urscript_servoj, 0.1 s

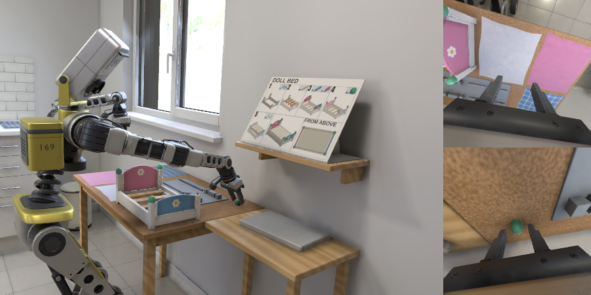R joints 74 5 -87 23 -107 49 -161, 709 -155 27, 48 3 -88, -6 100 0, 45. L joints 109 79 -92 124 -81 99 -133, 348 320 242, 9 0 -100, -1 100 0, 60. Torso joints 366. Base. Camera -316 -1362 547, 60 78 -18, 80 -60 6
servoj([1.2991, 0.0900, -1.5214, 0.3980, -1.8642, 0.8487, -2.8049]) # right
rq_move(150) # right
servoj([1.9098, 1.3783, -1.6015, 2.1676, -1.4083, 1.7214, -2.3292]) # left
rq_move(115) # left
set_torso([0.366])
set_base([0.000, 0.000, 0.0000])

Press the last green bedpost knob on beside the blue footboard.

servoj([1.2848, 0.0649, -1.5155, 0.3479, -1.8566, 0.8283, -2.8329]) # right
set_base([0.000, 0.000, -0.0001])
